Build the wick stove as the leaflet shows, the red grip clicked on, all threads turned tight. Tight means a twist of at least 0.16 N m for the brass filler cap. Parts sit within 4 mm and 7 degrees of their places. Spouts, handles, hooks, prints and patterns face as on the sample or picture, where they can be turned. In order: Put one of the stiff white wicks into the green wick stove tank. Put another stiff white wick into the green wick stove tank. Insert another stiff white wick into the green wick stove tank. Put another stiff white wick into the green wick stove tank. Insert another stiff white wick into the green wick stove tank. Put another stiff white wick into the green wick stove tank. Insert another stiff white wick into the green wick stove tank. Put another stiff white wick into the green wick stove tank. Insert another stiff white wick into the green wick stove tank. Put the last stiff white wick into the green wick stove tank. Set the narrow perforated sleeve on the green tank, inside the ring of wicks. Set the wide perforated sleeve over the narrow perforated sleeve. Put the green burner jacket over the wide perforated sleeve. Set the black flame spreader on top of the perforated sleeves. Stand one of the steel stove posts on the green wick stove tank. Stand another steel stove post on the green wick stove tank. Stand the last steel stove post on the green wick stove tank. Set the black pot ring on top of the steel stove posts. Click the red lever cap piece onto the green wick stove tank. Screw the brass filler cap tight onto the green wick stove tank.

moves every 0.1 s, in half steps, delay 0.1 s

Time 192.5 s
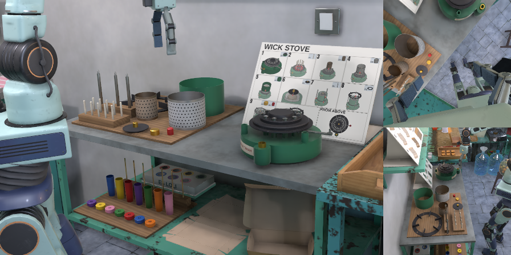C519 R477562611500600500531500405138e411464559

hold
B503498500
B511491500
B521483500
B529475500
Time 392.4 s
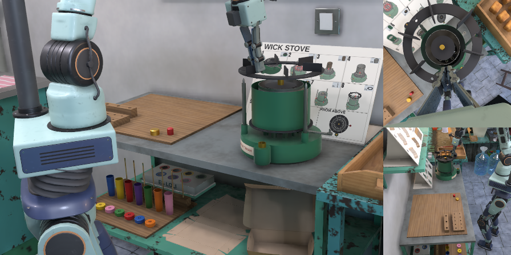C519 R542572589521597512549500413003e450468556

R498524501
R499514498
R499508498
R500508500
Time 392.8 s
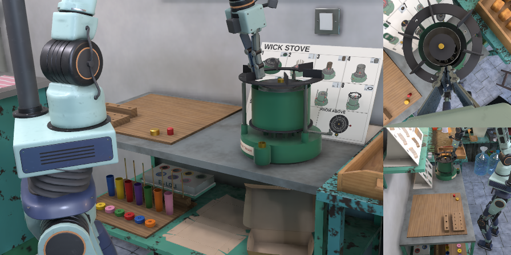C519 R542576589522597512550499413003e450469558

R501510502
R500510500
R500510500
R500508500
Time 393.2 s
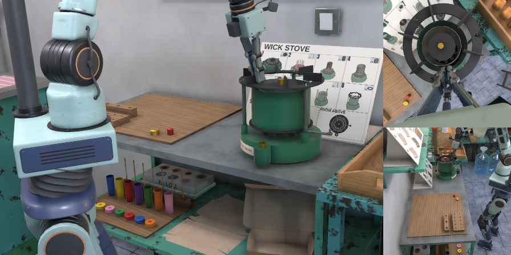C519 R542579589522597512550500413003e452469559

R498506501502500499500
R497502500
hold
hold
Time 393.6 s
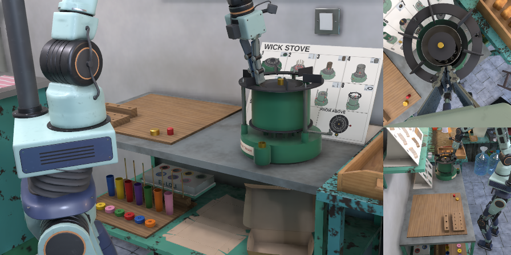C519 R542580590522597512550500413003e452469559

hold
R500502500500500500514
hold
hold
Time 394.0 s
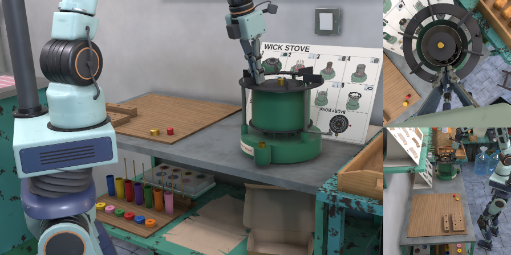C519 R542580590522597512550500413008e452469559

hold
R500494500
R500472500
R500442500
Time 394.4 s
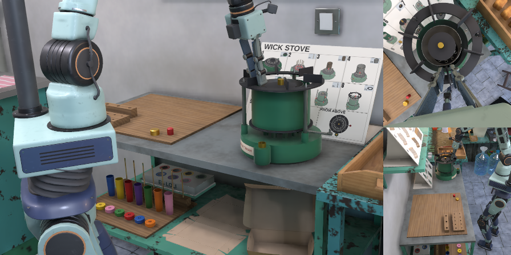C519 R542577590522597512550500413020e451469558

R499418498
R494410505500500500515
R471452521
R446500541500502500500
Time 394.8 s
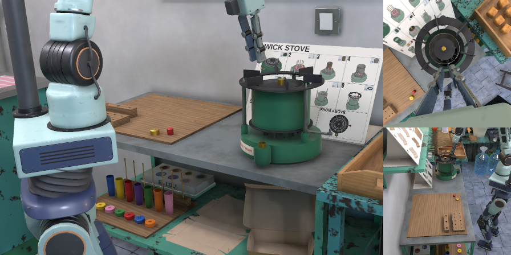C519 R539562591522597513549500413030e445466552

R435538553
R433552554500502500500
R430558554502502499500
R429558552502502499500
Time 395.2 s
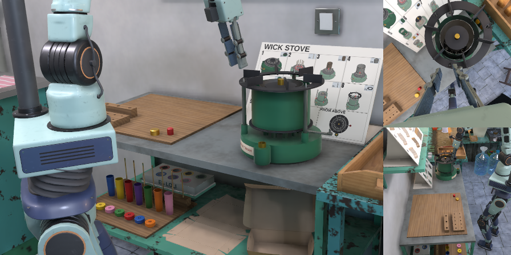C519 R525572603524596512548499412035e441465551

R429558552500502500500
R432558553500504500500
R432556553e486506534
R432556553502502499500e484508541
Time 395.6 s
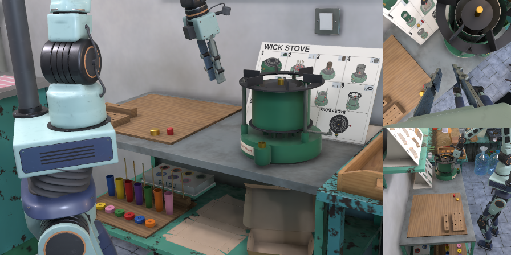C519 R511583613525596512546499411035e439466555

R432556553502502499500e484510544
R434556551
R432556553502502499500
R432556553
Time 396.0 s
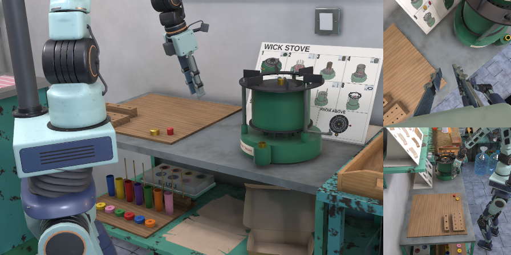C519 R494597625526596512544499410035e434469568

R432556553503502500500
R434554551503502500500
R437554549502502499500
R441554545
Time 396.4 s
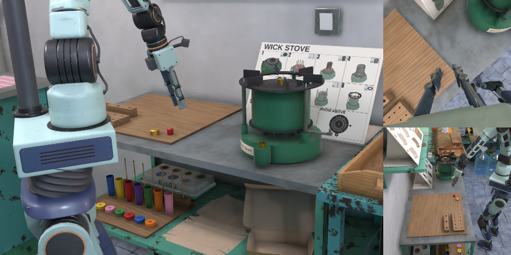C519 R481608635527596512543500410035e429473577

R460550533500502500500
R478540518
R492522506
hold
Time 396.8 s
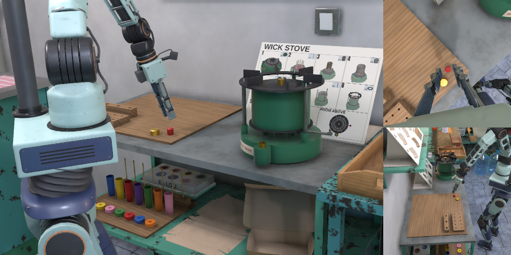C519 R473618641527596512542499409035e424480588

hold
hold
R500518500
R499536498
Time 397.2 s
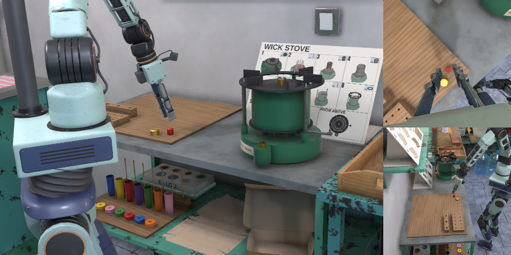C519 R474618641527596512542500409035e424480588

R499544498
R502542499
R502536499
R500530500
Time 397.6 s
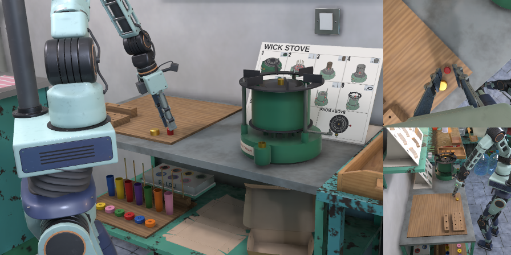C519 R474628641527596512542500409035e426486595

R498516501
hold
R500500500
R500500500501500502465
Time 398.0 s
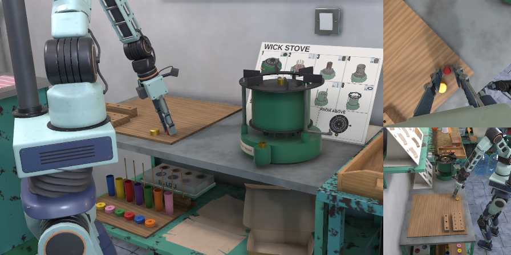C519 R473630641527596512542500409035e426487597

hold
hold
hold
hold
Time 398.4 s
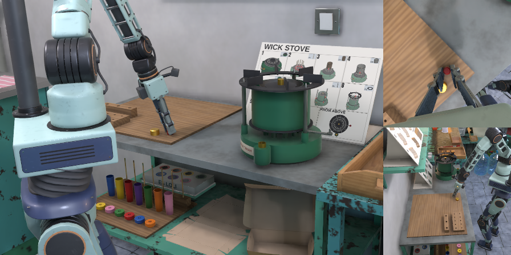C519 R473630641526596513542501409020e427487596

hold
R502494499
R507470497500498500500
R514444491500494500500
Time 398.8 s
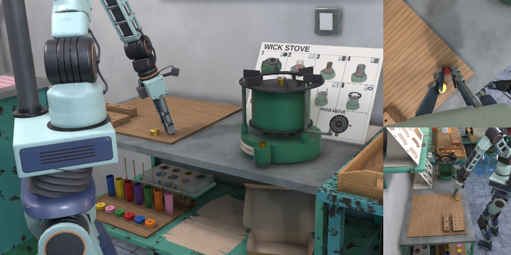C519 R474629641526596513542500409020e427487596

R532428479500486500500
R552424468500480500500
R565426463498476501500
R567428461497474500500
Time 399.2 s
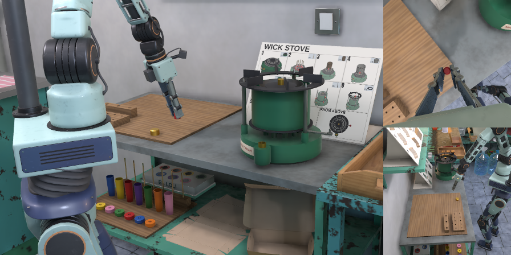C519 R482613636525596516552501415020e432477583

R567428461499474498500
R565430460500476500500
R567430459500474500500
R567428459500474500500
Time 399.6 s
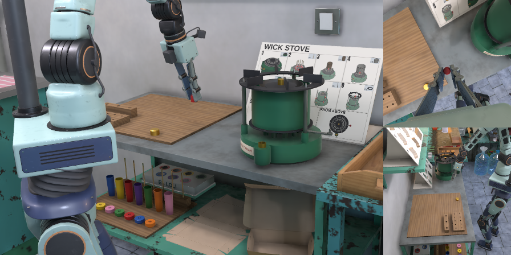C519 R497597627521596520568501427020e442469565

R565428460500474500500
R565428460500474500500
R566430454499472498500
R565434453499472498500
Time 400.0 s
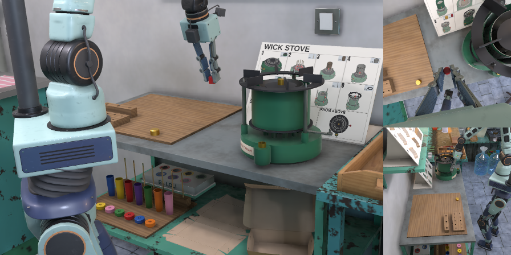C519 R512582618517596524581501441020e444466553

R567436446499470498500
R567444440500470500500
R568456435500470500500
R569466429500468500500
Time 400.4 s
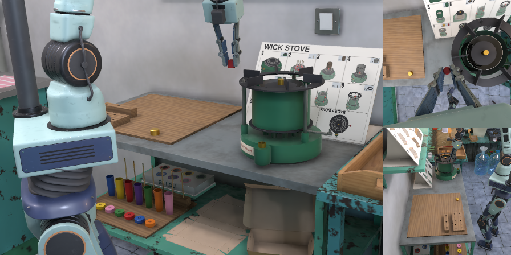C519 R526568606511596527592501461020e447465548

R566478423499468498500
R566486416500468497500
R560498412502468499500
R559504411500468500500e557522500
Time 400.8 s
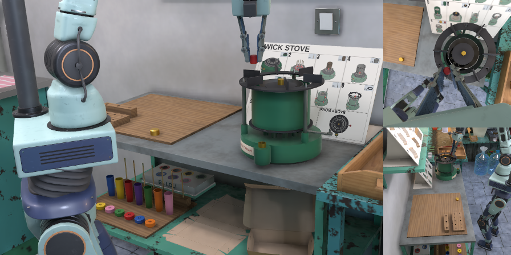C519 R542564586503595530599501487020e458468546

R560512415499468498500
R564518417499466498500
R572520424499466498500
R582522436499466498500
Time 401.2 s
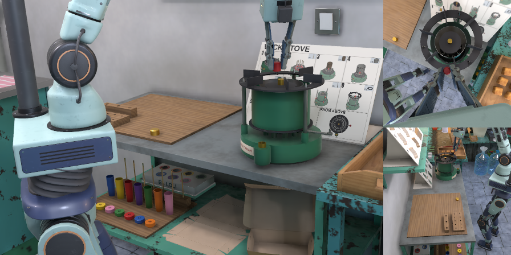C519 R557567568496595530599501512020e474476545

R590528465499468498500
R596534494499472498500
R595542518500476497500
R590550535500480497500
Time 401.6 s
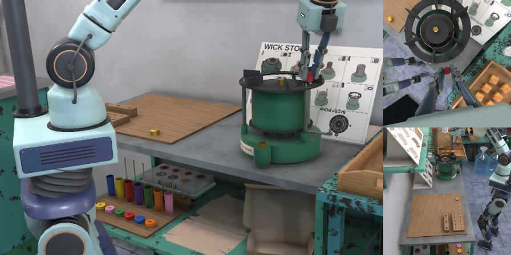C519 R574573564490595528595501531020e491489544

R578562542500486497500
R565572545500490497500
R543586540502494499500
R522592534502498499500
